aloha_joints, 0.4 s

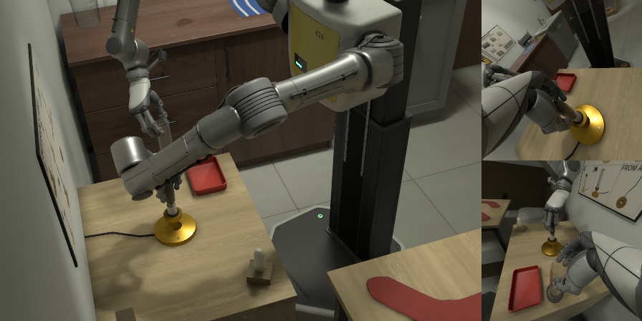R joints 118 58 -146 107 -148 -25 -78, 523 -187 188, -32 34 -88, 73 68 0, 34, tips 14 25 134, 25 75 136, 6 75 135, -11 46 61. L joints 97 31 -126 64 -13 70 52, 610 39 153, 0 -1 -100, 80 60 0, 38, tips 14 -23 134, 25 -78 135, 7 -78 135, -11 -43 71. Torso joints 733. Base. Camera 984 1162 1228, -36 -68 -64, -86 50 -5
[1.701, 0.537, -2.195, 1.123, -0.232, 1.225, 0.915, 0.37, 0.014, -0.023, 0.134, 0.025, -0.078, 0.135, 0.007, -0.078, 0.135, -0.011, -0.043, 0.071, 2.055, 1.016, -2.549, 1.864, -2.580, -0.443, -1.367, 0.33, 0.014, 0.025, 0.134, 0.025, 0.075, 0.136, 0.006, 0.075, 0.135, -0.011, 0.046, 0.061, 0.733, 0.000, 0.000, 0.000]

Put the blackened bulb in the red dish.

[1.713, 0.305, -2.182, 0.832, -0.570, 1.680, 0.280, 0.37, 0.014, -0.023, 0.134, 0.025, -0.077, 0.135, 0.007, -0.078, 0.135, -0.011, -0.043, 0.071, 2.062, 1.017, -2.552, 1.866, -2.580, -0.445, -1.364, 0.19, 0.016, 0.047, 0.128, 0.025, 0.064, 0.133, 0.006, 0.064, 0.131, -0.011, 0.045, 0.061, 0.732, 0.000, 0.000, 0.000]
